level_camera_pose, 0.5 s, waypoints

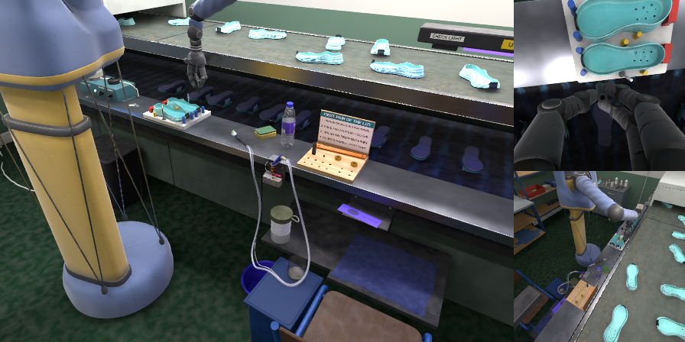R -313 638 1827, -3 100 3, -75 -4 66, 2, tips 0 -13 176, 15 14 178, -15 9 178. Base. Camera 1562, 0 55 83, 100 -1 0
R422659707497600503425496566002t500500500i500500500m500500500 B500500500

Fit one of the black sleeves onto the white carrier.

R407661718497600504438495578000t500506497i500492497m500498499
